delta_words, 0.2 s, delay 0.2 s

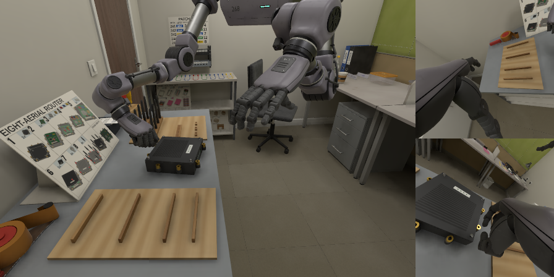R -239 396 682, 0 100 0, 96 0 -30, 3, tips 16 33 108, 22 60 109, 5 44 74, -11 40 66, -27 38 60. L 125 196 447, 0 100 0, 82 0 57, 96, tips 15 37 107, 29 -132 104, 5 -133 105, -19 -133 101, -45 -125 82. Base. Camera 1366, -2 47 88, 100 3 0

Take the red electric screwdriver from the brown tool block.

R right 1 up 7 tipaway 0 close 1t500500500i500500500m500500500r500500500l500500500 Lt500500500i500500499m500500500r500500500l500500500 B500500500
